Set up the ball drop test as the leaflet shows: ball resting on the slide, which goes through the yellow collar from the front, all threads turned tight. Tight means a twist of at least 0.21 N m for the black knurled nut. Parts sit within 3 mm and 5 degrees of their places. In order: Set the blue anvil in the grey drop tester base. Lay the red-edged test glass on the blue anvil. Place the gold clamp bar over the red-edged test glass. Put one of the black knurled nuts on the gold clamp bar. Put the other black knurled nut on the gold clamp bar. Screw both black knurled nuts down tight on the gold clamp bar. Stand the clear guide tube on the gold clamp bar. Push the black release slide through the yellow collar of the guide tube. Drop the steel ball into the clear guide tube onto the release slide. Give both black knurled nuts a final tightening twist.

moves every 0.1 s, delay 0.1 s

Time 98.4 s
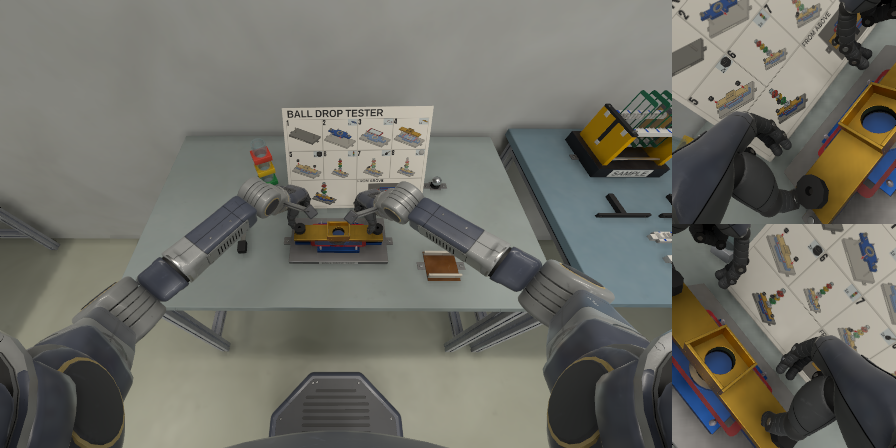C556 R521667367500600499466501594047t518514625i524576625m506577625r490540566l479539559e588608288 L475667370500600500466500406047t511485625i523423626m506424625r490460566l479461560e416614284 E500556

R525499501t494504499e513495494 L520499485t506496500
R523499490t493499500 L512500478t507501500
R515500480t494493501 L501501475t506506500
R503501476t497491501 L489501479t503510501
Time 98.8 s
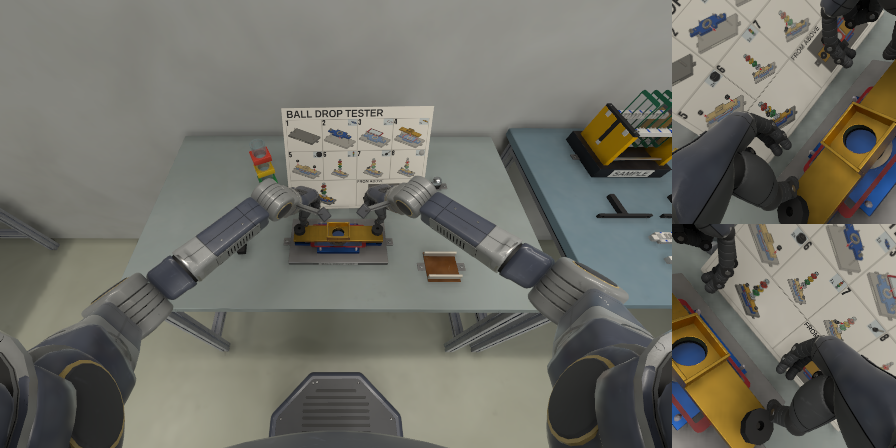C556 R528666368500600500467500594034t515527623i524576625m506577625r490540566l479539559e591606286 L481666366501600500465500406034t515472623i523423626m506424625r490460566l479461560e417615283 E500556

R491500478t500490501 L480501487t499511501
R481500486500499500500t503492501 L477501500t497510501
R477500497 L478502511t493508500
R479500507t507499500 L486502519t492503500
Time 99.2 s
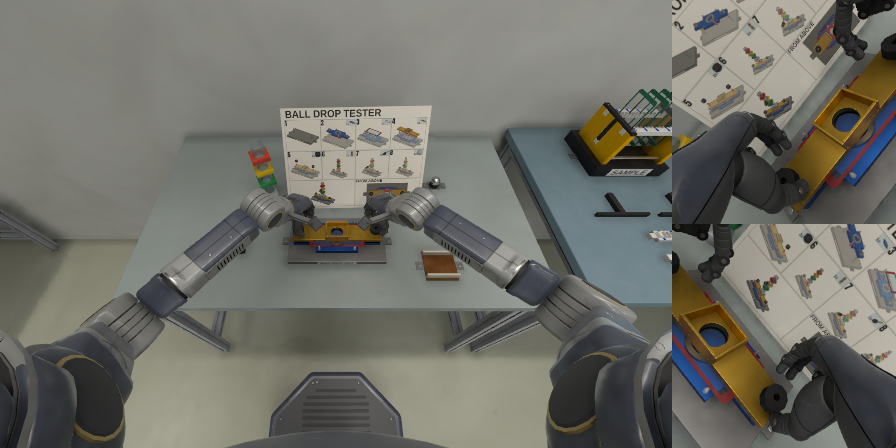C556 R526667362500600500466500594046t508515624i524576625m506577625r490540566l479539559e591610282 L475666362501600500466501406046t524484624i523423626m506424625r490460566l479461560e414617278 E500556

R486500516t507504500 L497501522t491496500
R497500520t505509500e494491516 L510500518t494490500
R510500519t502510500 L520499509t498488500
R519499511t499510500 L522498497t501488500e508498509
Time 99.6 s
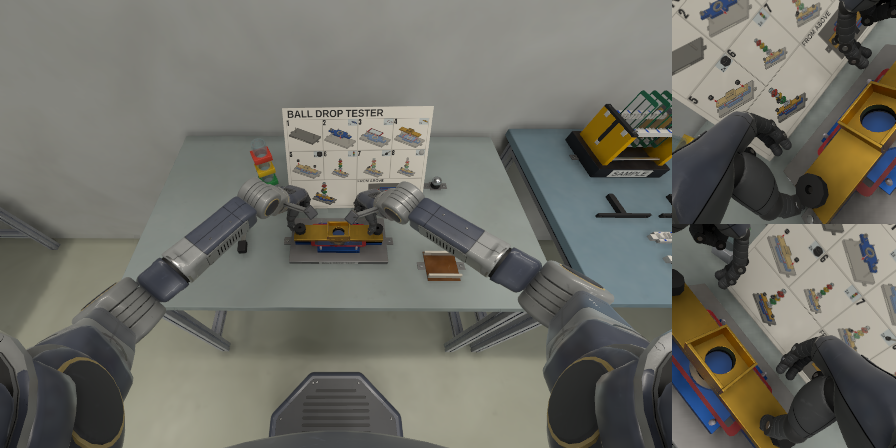C556 R521667366500600499466501594051t518510624i524576625m506577625r490540566l479539559e588608288 L475667370500600500466500406053t511492624i523423626m506424625r490460566l479461560e416614284 E500556

R525499502t496506499 L520499486t506491500e505502501
R523500490t494501500 L513500478t508497500
R517501480t492494501 L503501474t509504501
R504501475t493489502 L490502478t507511502
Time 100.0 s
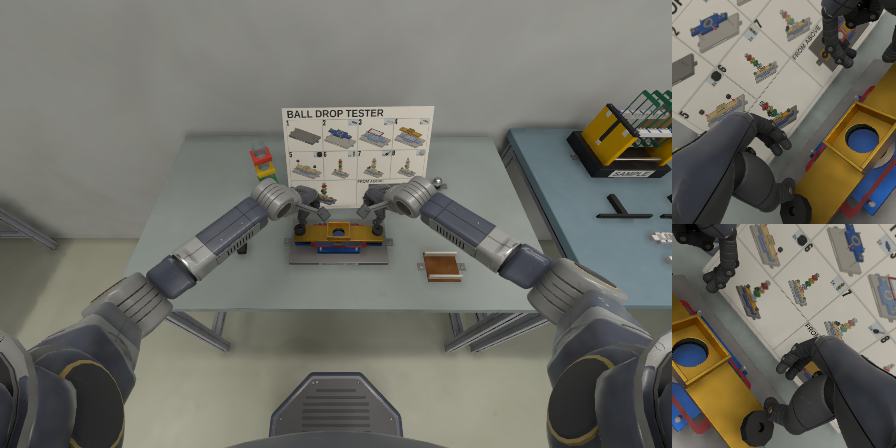C556 R528666368500600500466500594032t519529623i524576625m506577625r490540566l479539559e591607285 L481666366501600501465501406032t511470622i523423626m506424625r490460566l479461560e417614283 E500556

R490501476t497486501 L480502486t503514502
R481500485t500489501 L476502499t498514502
R476500496t504492500 L477502511t494512501
R479500508t506497500e488497516 L485502519t493508501
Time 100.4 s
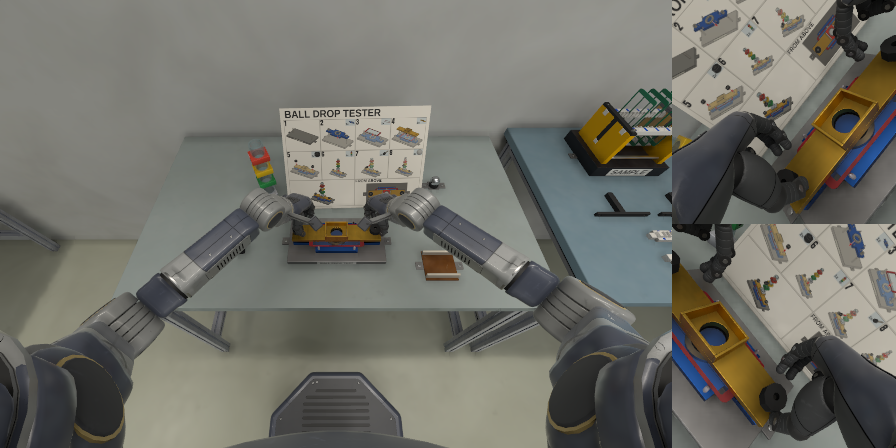C556 R526667361500600500466500594046t508515624i524576625m506577625r490540566l479539559e591610282 L475666362501600500465501406043t525482624i523423626m506424625r490460566l479461560e413617278 E500556

R486500517t507503500e489493519 L497501523t489498500
R498500520t505508500e493492516 L510500518t491491500
R510499519t502511500e499492510 L519500509t495486500
R519499511t499510500e505494502 L522499497t501486500
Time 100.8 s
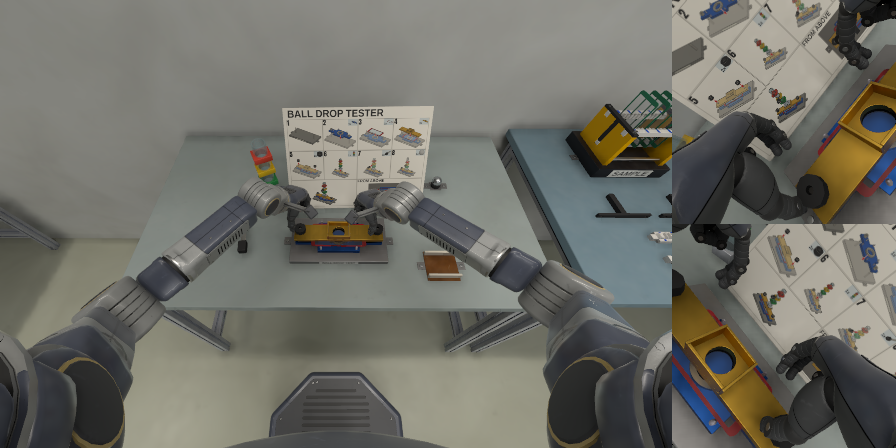C556 R521667366500600499466501594052t518509624i524576625m506577625r490540566l479539559e588608288 L475667370500600500466500406056t511495624i523423626m506424625r490460566l479461560e416614284 E500556

R525499502t496507500 L521499486t506488500
R524500491t494501500 L514500478t509494500
R517501480t492495501 L503501473t509502501e495508485
R505501475t493490502 L491502477t508510502
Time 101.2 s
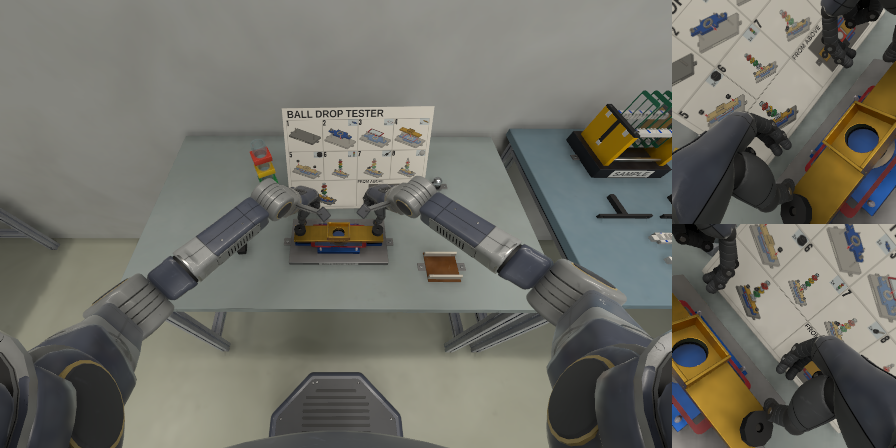C556 R528666368500600500466500594033t519528623i524576625m506577625r490540566l479539559e591607285 L481666366501600501465501406032t510471622i523423626m506424625r490460566l479461560e418615283 E500556

R491501475t497488502 L480502485t504514502
R480500485t500490501 L475502499t499515502
R475500496t503493500 L476503511t494516501
R478500508t505498500 L483502520t490512501
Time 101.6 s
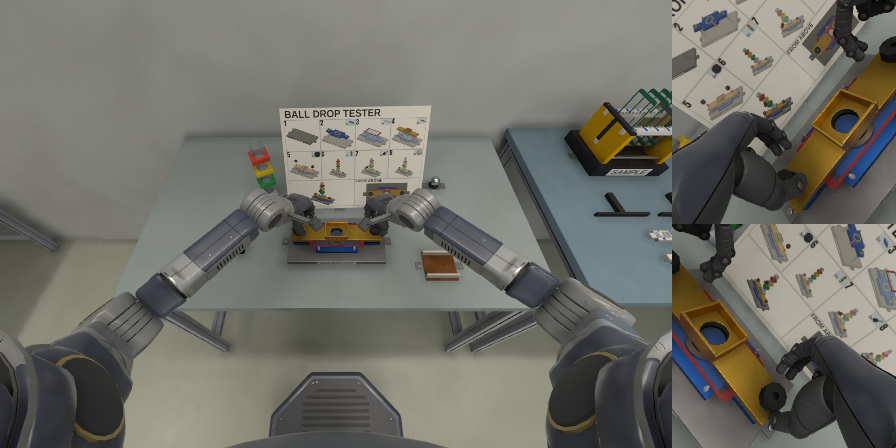C556 R526667361500600500466500594046t509515625i524576625m506577625r490540566l479539559e591610282 L476666362501600500465501406040t526478624i523423626m506424625r490460566l479461560e413617278 E500556

R486501518t505503500e489493520 L493501524t486503500
R497500522t505508500e494490518 L505500521t485492500
R509499522t503512500e499491511 L513500516t483482500
R519500515t498511499e506494501 L517499508t483473500
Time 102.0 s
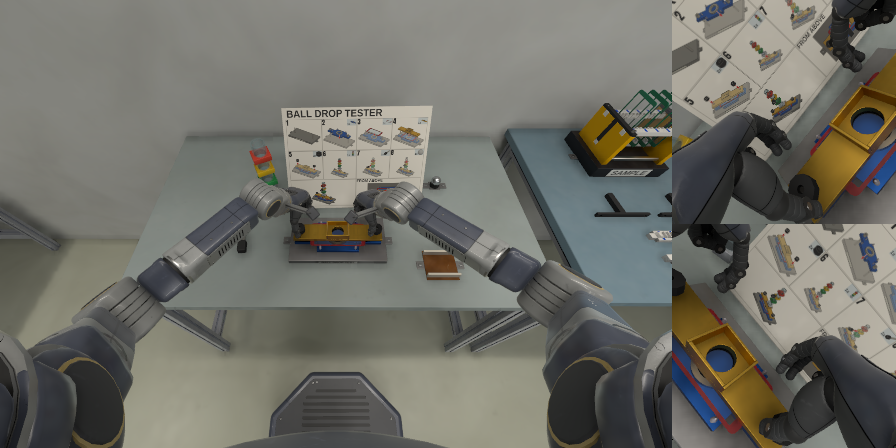C556 R521667367500600500466500594053t518508625i524576625m506577625r490540566l479539559e587608290 L475667369500600498466499406069t527507623i523423626m506424625r490460566l479461560e415614285 E500556

R526501506t495509499e512498492 L518499499t486466499
R527502497t490508499e515501485 L512500492t491461498
R525502488e515504481 L503500487t498459496
R517502481t479497501e512506481 L493499487t502460495
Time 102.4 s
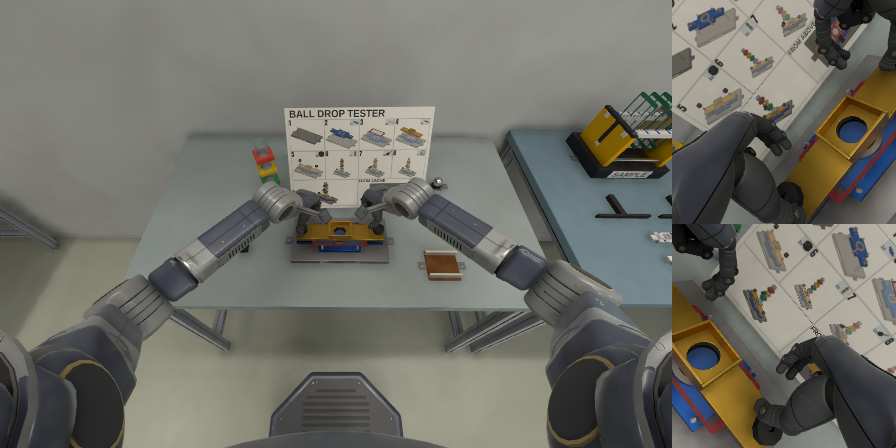C556 R527667368499600500466500594037t532524623i524576625m506577625r490540566l479539559e592608287 L482667365500600499466499406063t508502623i523423626m506424625r490460566l479461560e419615285 E500556

R508503478t476488503 L485498490t505464495
R505503482t474481504 L486498495t505470494
Rt476478504
R511506496t478473504 L497498503t500480495
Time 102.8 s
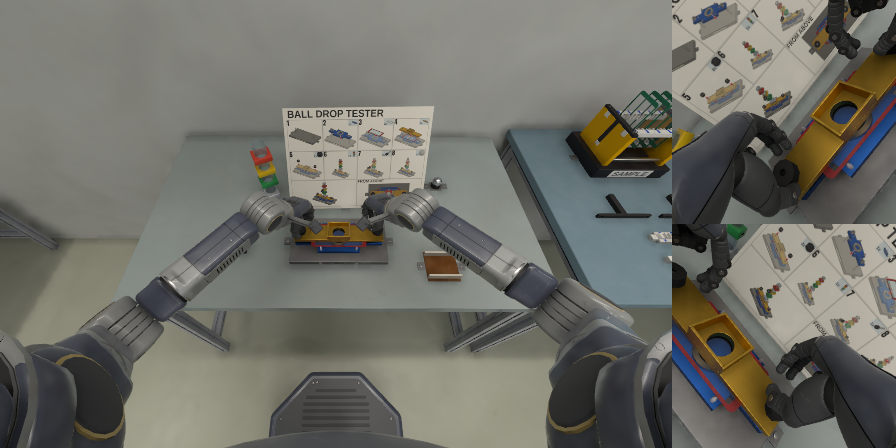C556 R526665361498600501466499594020t526541619i524576625m506577625r490540566l479539559e593611281 L476667359501600499466500406040t514478623i523423626m506424625r490460566l479461560e415618276 E500556

Rt475469503 Lt499483496
Rt474466503 Lt498484497
R513505499t473463501 Lt497486497
R503496502t479475495 Lt496487498
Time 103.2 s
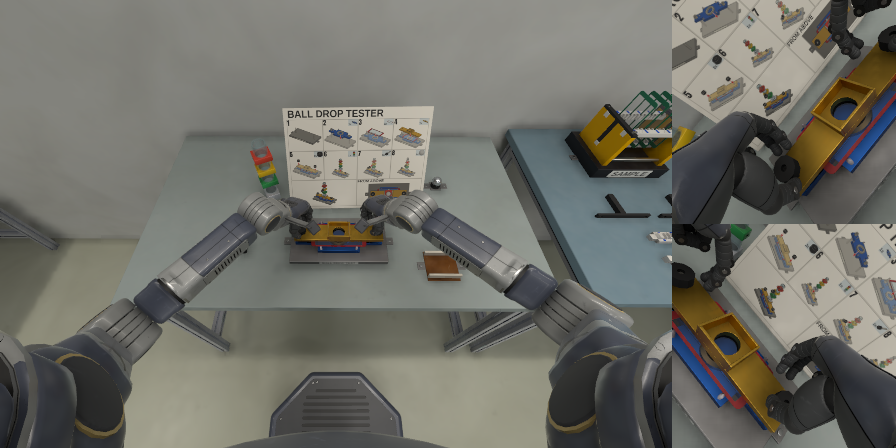C556 R526666360500600500466500594041t514520624i524576625m506577625r490540566l479539559e593611281 L476667359501600500466500406037t517476623i523423626m506424625r490460566l479461560e415618276 E500556

R490487501t507501501 Lt497488498
R490483500t516512503 Lt498488498
R497484499t515516503
R507492496t509510501 Lt498488498
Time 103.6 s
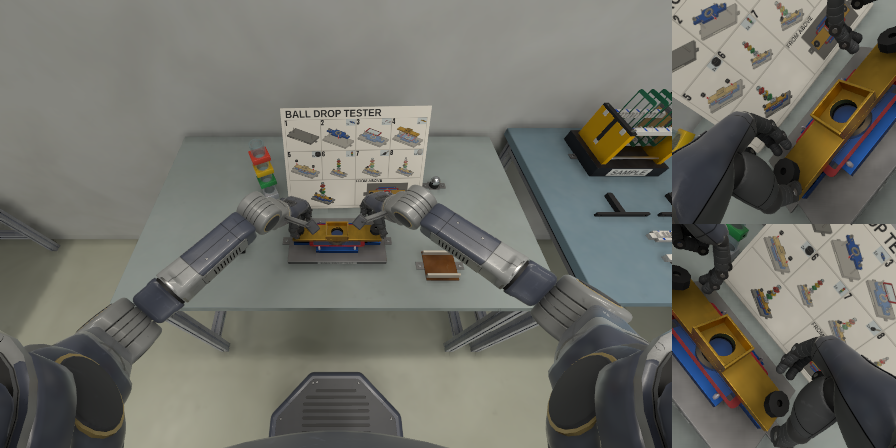C556 R524662360500600500466500594054t506507624i524576625m506577625r490540566l479539559e592610282 L475667360500600500466500406040t515479624i523423626m506424625r490460566l479461560e414618276 E500556

R513499493 Lt497490498
R510506494
R503510498t501501500e501501496 Lt497491498
R500514500e499501499 Lt497492498
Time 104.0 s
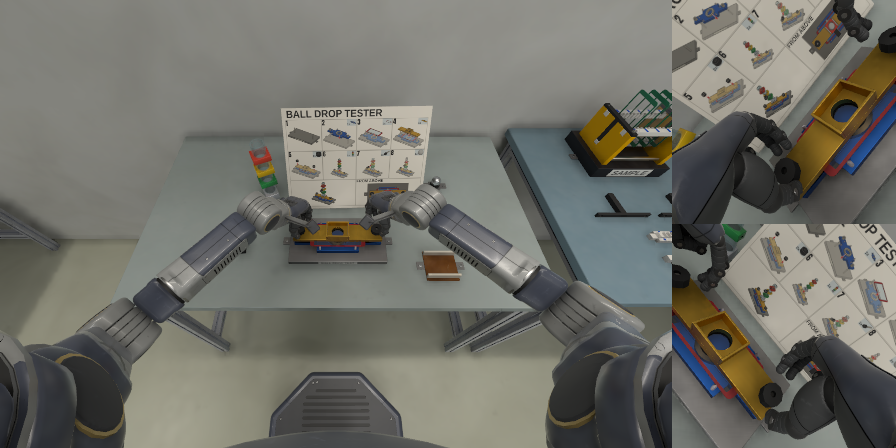C556 R528661358500600500466500594044t514517625i524576625m506577625r490540566l479539559e594610279 L475667360500600500466500406040t515479624i523423626m506424625r490460566l479461560e413618276 E500556

R500515500 Lt496492498
R500509499 Lt496493498
hold
Lt496494499
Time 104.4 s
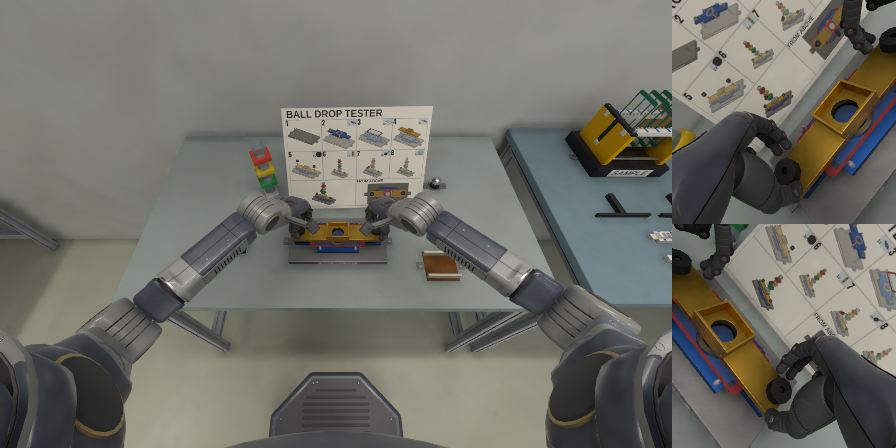C556 R528667358500600500466500594044t515517625i524576625m506577625r490540566l479539559e593611278 L475667360501600500466500406041t515480624i523423626m506424625r490460566l479461560e414618276 E500556

hold
Lt496495499
R499501499500498500500 L496499498500502501500
R499502500500494500500 L495499496500500501500t496495499
R500501499500483500500 L496500497500482500500t496496499e510508495
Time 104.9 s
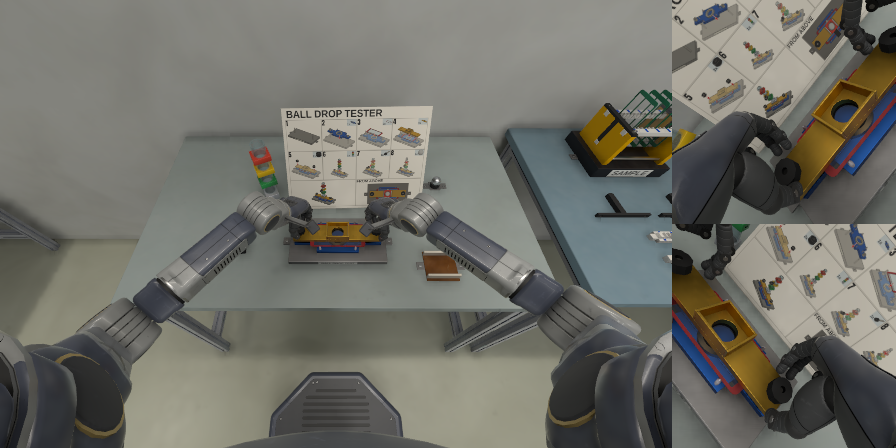C556 R528667358500600500465500594044t515517625i524576625m506577625r490540566l479539559e593611278 L475667359500600500465500406041t515480624i523423626m506424625r490460566l479461560e413618276 E500556

R500500498500471500500 L499500497500461500500t499499500e526514498
R501499499500466500500 L501499497500454500500t500501500
R502499500500466500500 L501499498500456501500t502502501
R501499500500466500500 L500500499500464501500t503504501
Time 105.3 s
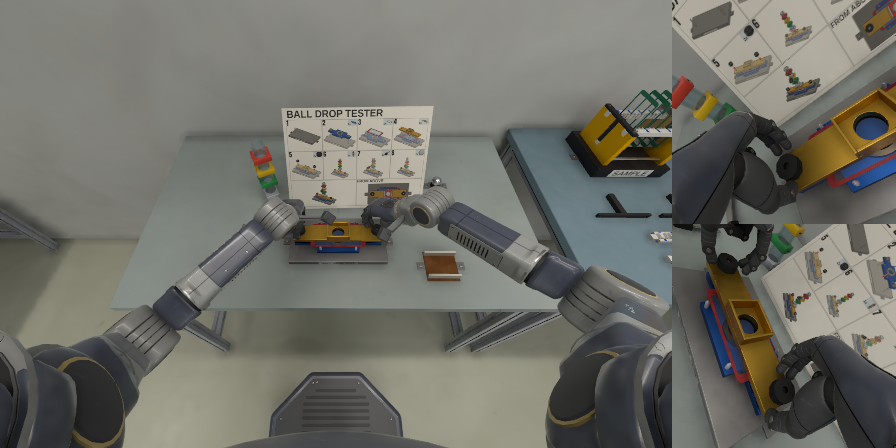C556 R528667358501600500433501574044t515517625i524576625m506577625r490540566l479539559e599601284 L474667359501600500510500401039t511477623i523423626m506424625r490460566l479461560e422622275 E500556

R499499499500464501500 L499500499501481501500t503505501
R498499499500462501500
R497499498500460500500 L499499498500499500500
R498499498500461500500
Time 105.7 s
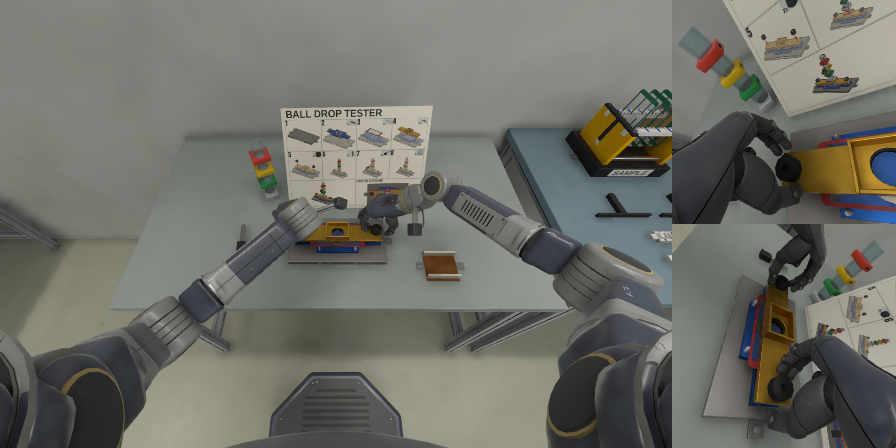C556 R528667358500600500404500529044t515517625i524576625m506576625r490540566l479539559e595598291 L473667358500600500542500409043t514482624i523423626m506424625r490460566l479461560e428623278 E500556

R499498499500475501500
R500498499501491501500
hold
hold
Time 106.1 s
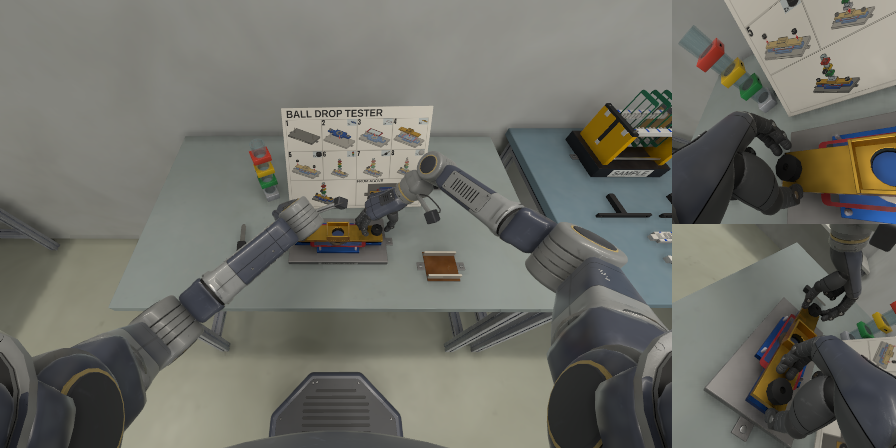C556 R528667357499600500400499491044t515517625i524576625m506576625r490540566l479539559e588597297 L474667358500600500542500409044t514482624i523423626m506424625r490460566l479461560e429623278 E500556

R500500499
hold
Rt500509500i500491500m500492500 Lt501491500i500510500m500509500
Rt500512500i500488500m500488500 Lt501487500i500513500m500512500
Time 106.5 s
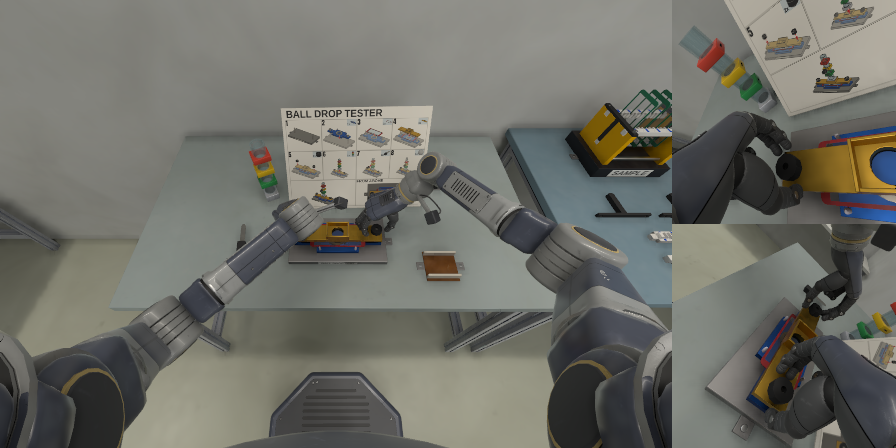C556 R528667358500600500400500492044t515517625i524576625m506576625r490540566l479539559e588597297 L474667358500600500542500409044t514482624i523423626m506424625r490460566l479461560e429623278 E500556

Rt500512500i500487500m500488500 Lt500488500i500514500m500512500
Rt501502499i500499499m500499499 Lt500501500i500507500m500506500
Rt501511497i499497498m500498498r500501499l500501499 Lt500498499i500503499m500501500
Rt503523492i498491496m500492495r500500497l501500498 Lt501485496i499508497m500505497r500500499l500499499
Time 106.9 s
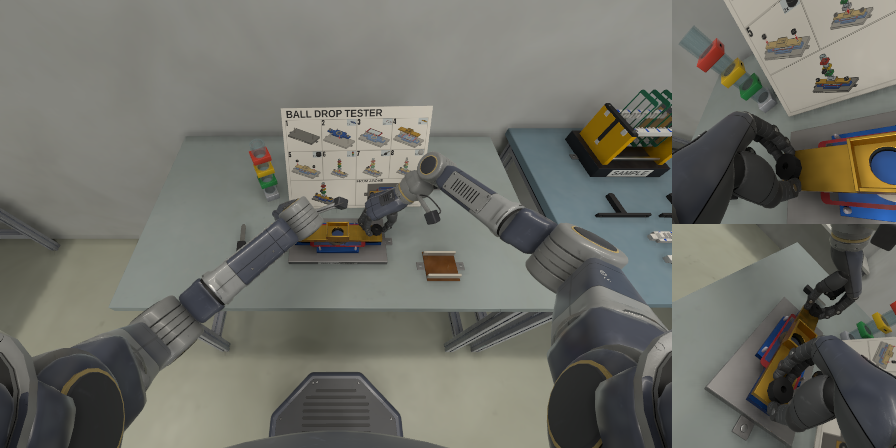C556 R528667358499600500400500492026t514525625i524566626m506567626r490540566l479539559e588597298 L474667358500600500542500409026t515476625i524435627m506435626r490460566l479461560e428623278 E500556

Rt503529489i498487496m499488495l501500497 Lt502473492i498512496m499509496r500500497l500500497
Ri498487496r500500497l501500497 Lt504465487i498516494m499513494l501500497
R498499499500510500500t502528490i498485496m499487496r500500497e507499496 L499500499500511500500r500500497l501500497e491499497
R499499499500529499500r500500497l500500498 L499500500500529500500i497517494m500513494r500500497l501499497
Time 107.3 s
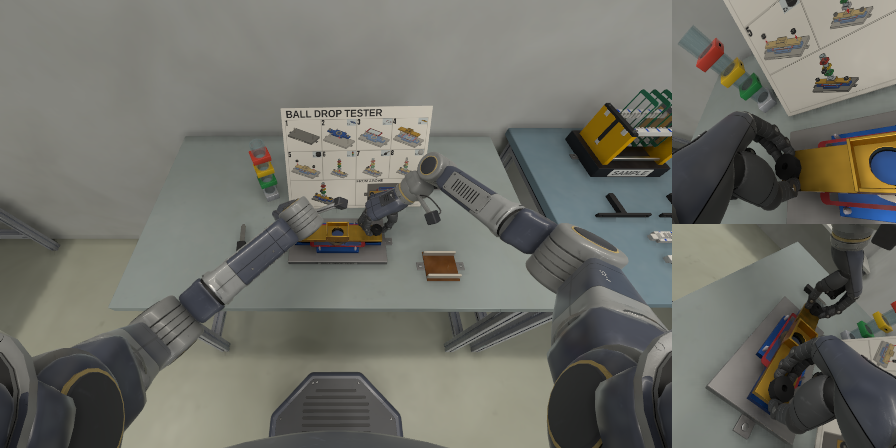C556 R528667358500600500400500492022t515528624i524566625m506566624r490540563l479539556e588597297 L474667358500600500542500409023t514474624i524436626m506436625r490460564l479461558e428623278 E500556

R499499499500541499500r500500497l500500498 L499499500500541499500m500512495r500500497e474497486
R499499499500542500500t503528489m500487495l500501498 L500499500500543499500t501469488i497517494r500500497l500500498
R499499499500540501500r500501497l500501498e510514477 L501500500500541500500t498471490i498517494m500509496r500500497l500500498
R499499500500538501500e499526474 L502500499500539500500t495472490m500507497l500500498
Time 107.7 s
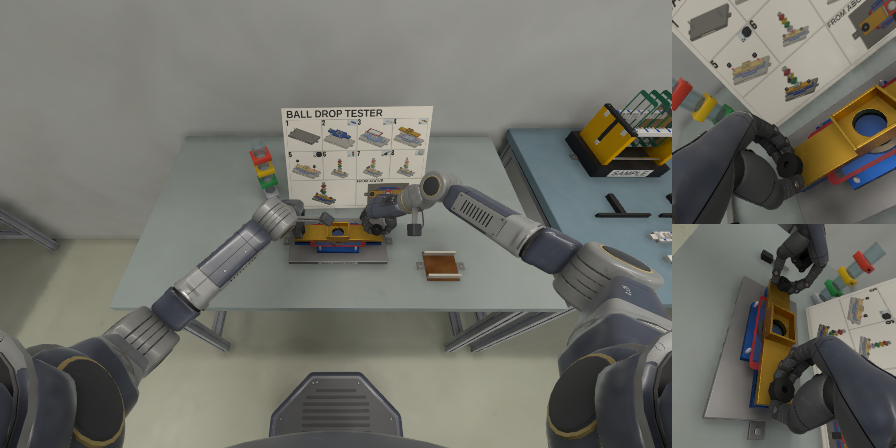C556 R528667358501600500409501542022t514528624i524564625m505566625r490540559l479539554e598598289 L473667359500600500491500400021t521473624i523435626m506439624r491460560l479460554e419622274 E500556

R500499500500537500500 L502500498500537500500t493473491i498516495r499499498l500499498
R500499500500530500500t506529489i498488496r500501499l500501499 L502500498500530499500t492474491m500505498
R500499500500521500500 L502499498500522499500t491475492i499516495l500499499e487483513
R501499500500516500500 L502499498500517500500t490476492r500499499l500499499
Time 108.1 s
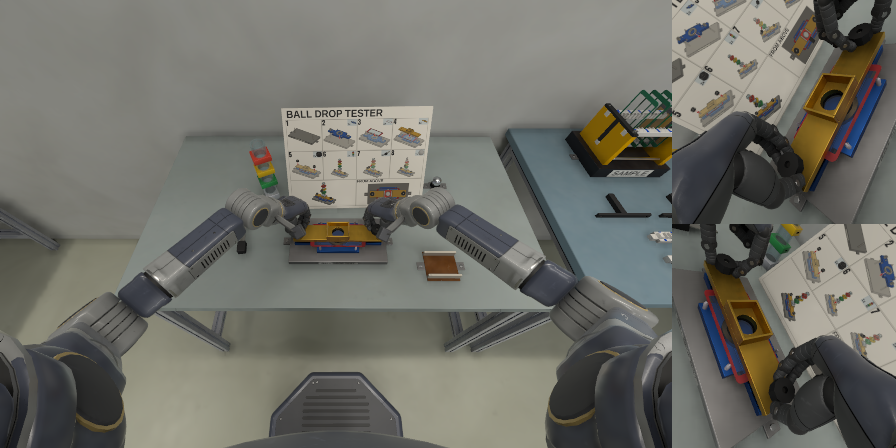C556 R528667358500600500442500582022t512527624i524564625m506566625r490541557l479540552e596608279 L474667359500600500443500418021t522473624i522434626m505440624r490459557l479460552e409614277 E500556

R500499499500496500500r499501499l500501499 L500499499500496500500t489476492m501504498
Lt488476491i499516495r500499499
hold
hold
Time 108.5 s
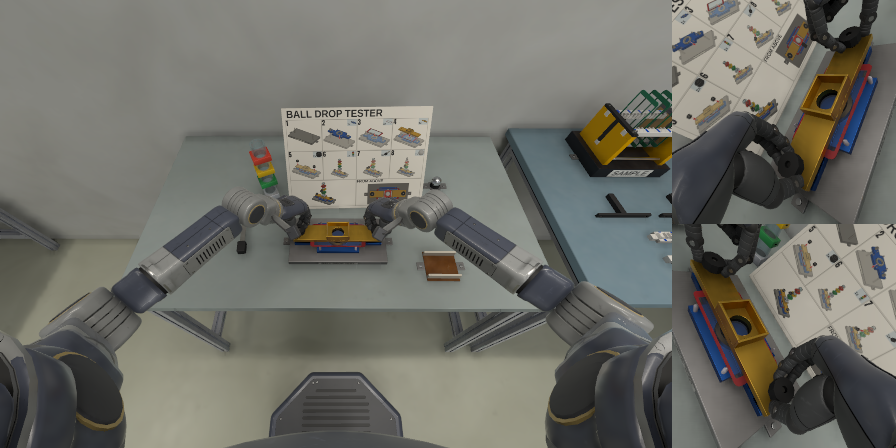C556 R528667358499600500445500584022t514528624i524564625m506566625r490542556l478542551e596609278 L473667359500600500441500419021t520473625i523434626m506440624r490458556l478459551e407613278 E500556

Lt489476491m500504498r500498499
R500499499500504500500 L501500498500505500500
R500499499500520499500 L502500498499521501500e496489513
R500499499500535499500 L503500497499537501500
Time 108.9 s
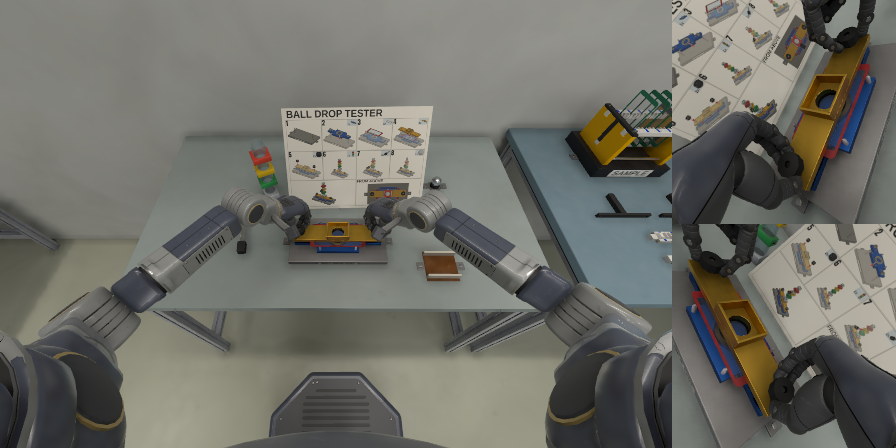C556 R528667358500600500451500587022t514528624i524564625m506566625r490542556l478542551e595609278 L473667359500600500436500423021t518473624i523434626m506439624r490457556l478459551e407612278 E500556

R500499500500542500500 L503500496499543500500
R501499500500544500500e466519500 L503500496499545500500t490476491i499518494
R501498499500544499500t509529489r500501499 L504500494499547500500t499482494
R502498499500543499500 L503500491499545500500t511489497i499516495m500504498
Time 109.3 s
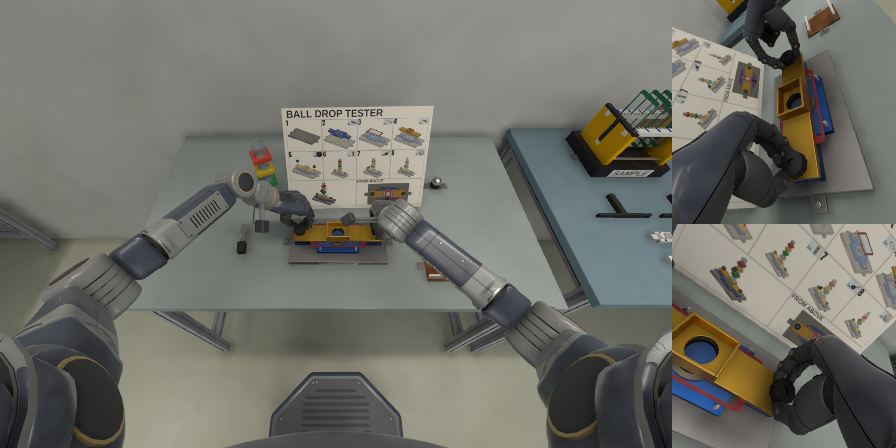C556 R528667357499600499510501599021t510528624i524563625m506566625r490542556l478542551e583619274 L474667360499600501403499475005t504459619i523434626m506443622r490457556l478459551e408605288 E500556

R502498498501529499500t511530489 L501499491499530499500t513490498i499516495m500504499
R502498498501512499500 Lt512491498i499515496m500503499
Rt513530489m499486494 Lt510491498
Lt510493498i498513496m499500500
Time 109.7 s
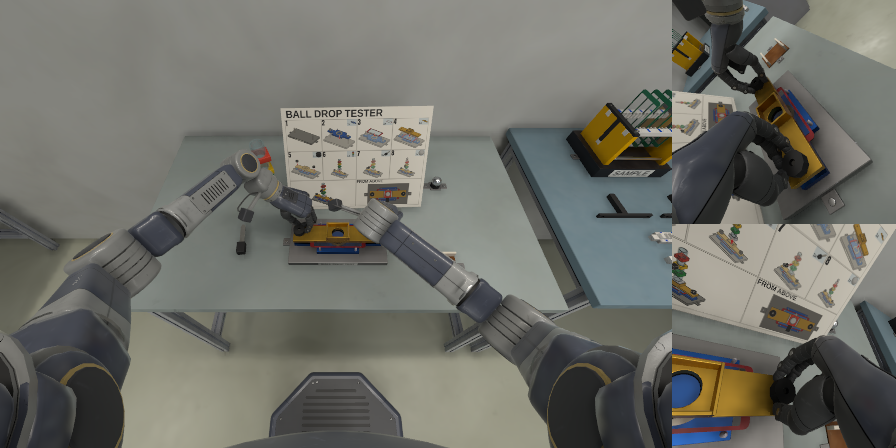C556 R527667357500600501542500591021t509528623i524562624m506567625r490543556l478542551e574621277 L475667359501600502400501509005t506460620i524436626m506446622r490457556l478459551e415601296 E500556

R500498497500500500500t515530489 L500498497500500500500t510494499i498513496
Lm500500501
Lt509491498i499514496m500501500
hold
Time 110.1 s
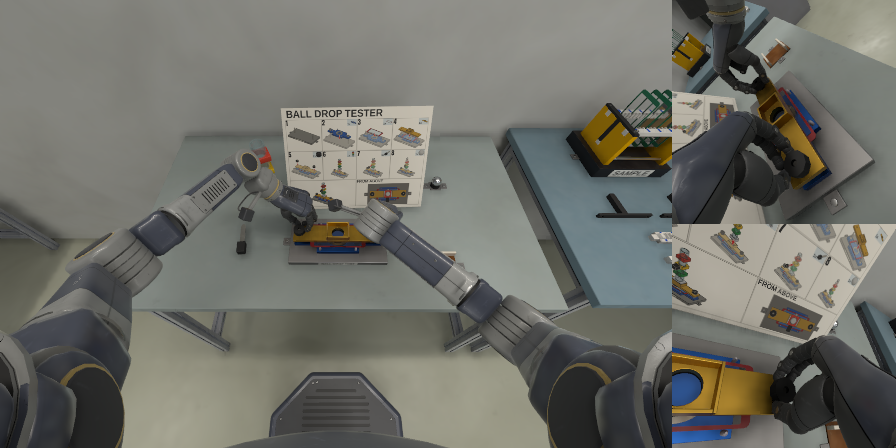C556 R527667357499600501541500591021t511529624i524563625m506568625r490543556l478542551e574622277 L475666360501600502400501509006t508462621i524437626m506445622r490457556l478459551e415601297 E500556

Rt514528489i497487496m499484494
L498498495t508491498i498513496
L498492495t508500500i498505498m501493502r500501502l500501501
L498487494t506514502i500494499m501483503r500502506l501501504
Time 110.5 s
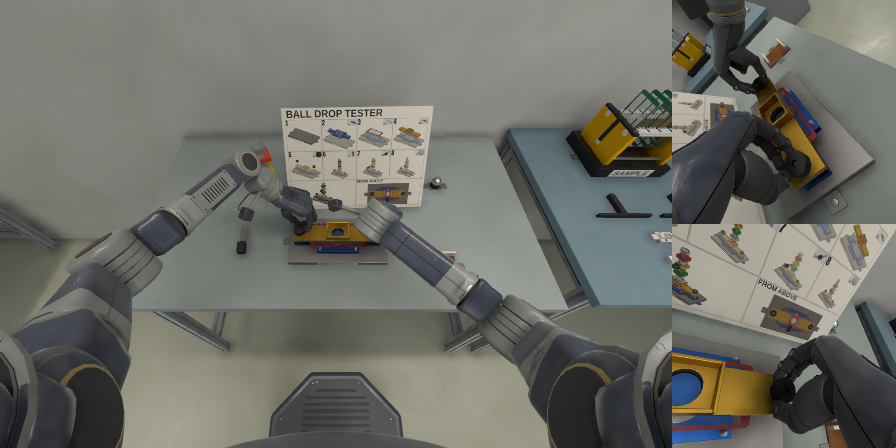C556 R527667357500600501541500591021t512529624i524563625m506568625r490543556l478542551e574621277 L475666360501600502400501509005t508461621i525437626m505446622r490457556l478459551e415601297 E500556

L498485495t505521503i501487499m501481503r500504507l501502507
L498488496t506521502i500486499m500485501r500502507
Rt513527489i497487495 L499493498t502511501i499492500l500501504
L500497499r500500502
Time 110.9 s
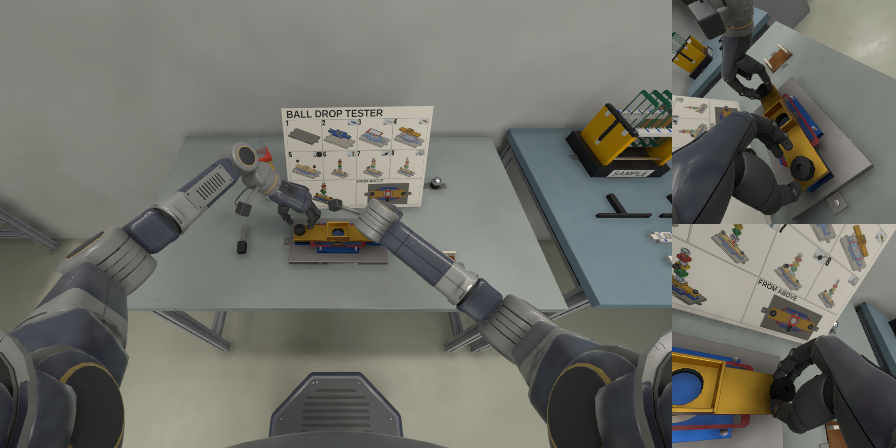C556 R528667357500600501541499591021t513529624i524564625m506568625r490543556l478542551e574621278 L475661360501600502400501509042t514482624i525424625m506426625r490460564l479461558e414599297 E500556

L500498499r500500502l500500501
Lt500499500l500500501
hold
hold
Ri498486495m499483493 L498501494499480501500e486506485
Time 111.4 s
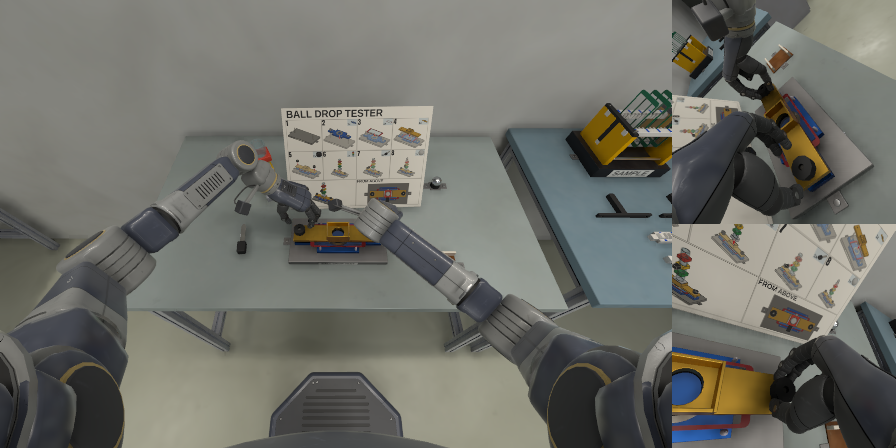C556 R527667357500600501541500591021t514529624i523564625m506568625r490543556l478542551e574621278 L475661360501600502400501509044t515483624i524423625m506424625r490460566l479461560e413599297 E500556

L497503489498460502500e474514469
L498501490498454501500e482523463
L499499495499455500500e494525467
L500499499500455500500
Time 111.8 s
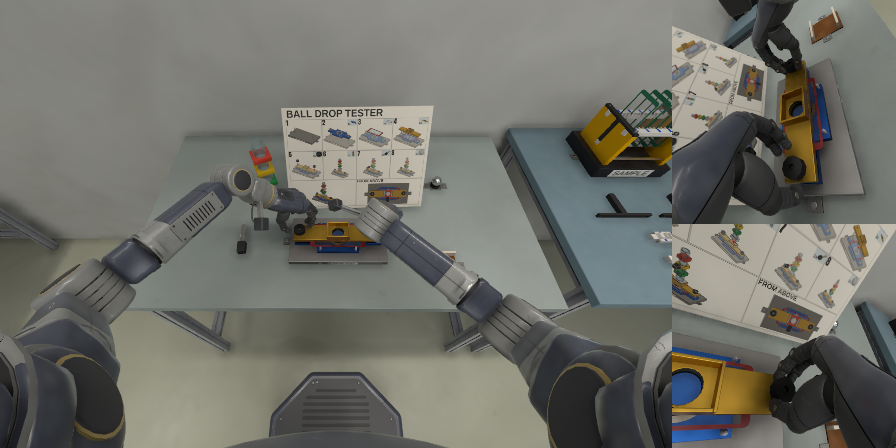C556 R528667357500600501541500591021t515529624i524564625m505568625r490543556l478542551e575621278 L474661357499600499411499455044t515483624i524423625m506424625r490460566l479461560e406605287 E500556

L501499499500456500500
L501499499501456500500
L500499499501453500500
L499499499500450500500
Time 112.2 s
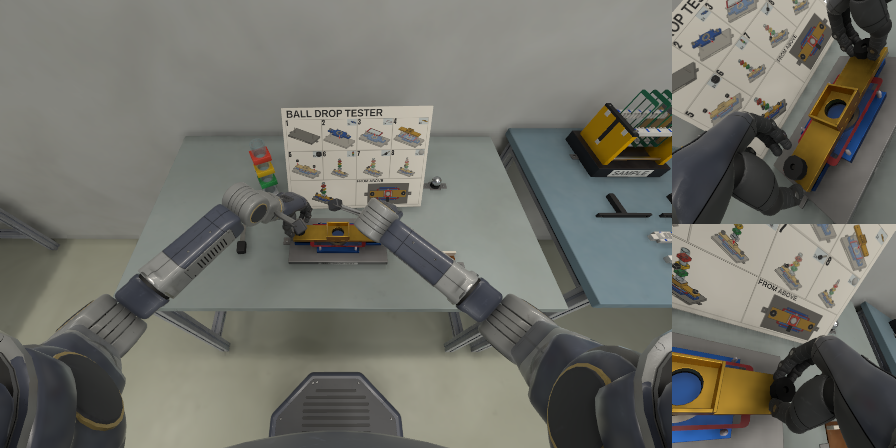C556 R527667357500600500541500591021t515529624i524564625m505568625r490543556l478542551e574621278 L474661357501600499458499409044t515483624i524423625m506424625r490460566l479461560e409615276 E500556

L499500499500447501500e536514506
L499501498500445501500
L499504498500459501500
L500509498500482501500
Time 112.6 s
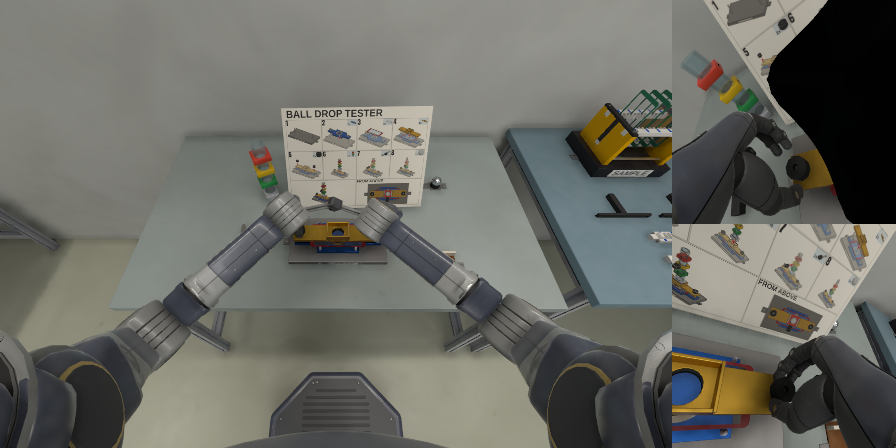C556 R527667357500600500541500591021t515529624i524564625m505568625r490543556l478542551e574621278 L474661357502600500534500406044t515483624i524423625m506424625r490460566l479461560e424622276 E500556

L499512499
L499513498499499501500
L500509498
hold
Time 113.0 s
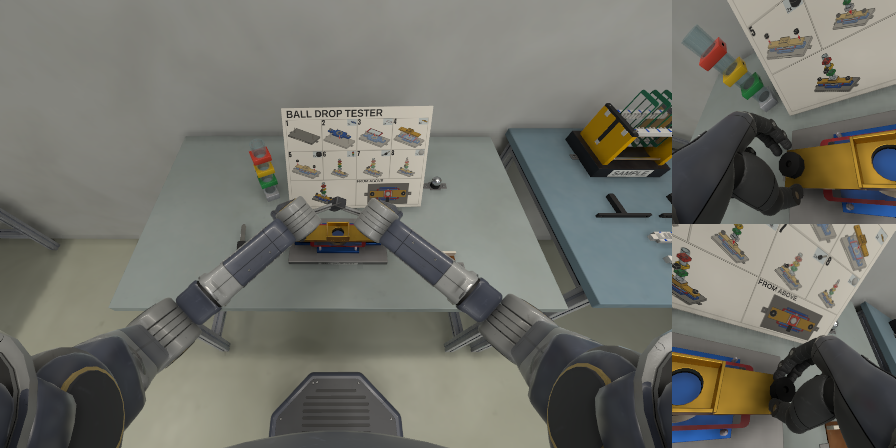C556 R527667357500600501541500591021t515529624i524564625m505568625r490543556l478542551e574621278 L473667357501600500542499409044t515483624i524423625m506424625r490460566l479461560e428623277 E500556

hold
Rt510525491i497487495m500484493 Lt500499500i500501500
Rt505513496i499494498m500492497 Lt500496500i500502500m500501500r500500499
Rt500499500i501500500m499500500 Lt501492499i500504500m500503500r500500497l501500498
Rt500498500i500501500m500501500 Lt500501500i500501500m500501500r500499500l501500500
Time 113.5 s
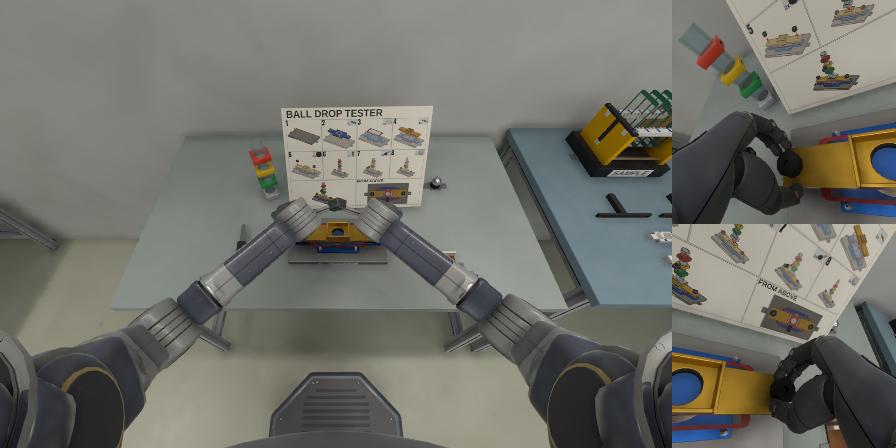C556 R527667357500600500541500591022t515529624i524564625m506568625r490543556l478542551e574621278 L473667357501600499542499409041t515480624i524425625m506424625r490460566l479461560e428623277 E500556

Rt500497500i500503500m500502500 Lt500503500i500499500r500500501
Rt500497500i499503500m500503500 Ll500500501
Rt500491500i500509500m500508500r500498502l500499502 L500500499
Ri499509500r500499503l500499503
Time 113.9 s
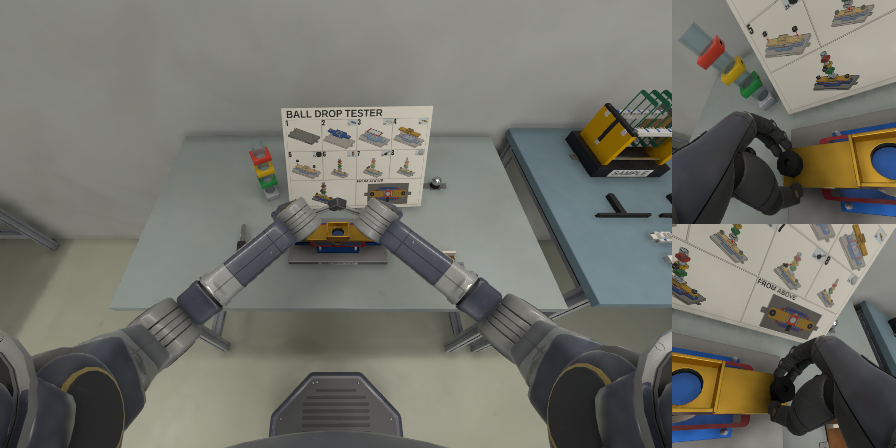C556 R527667357500600500542500591030t514525624i524568625m505572625r490543556l478542551e574621278 L473667357501600499542499409042t515482624i524425625m506425625r490460566l479461560e428623277 E500556

Rm501503500r500498507l501498506
Ri500502500m501498500l501499504
Rr500499503
R501499500500485500500i500499500m500499500r500500502l500500502
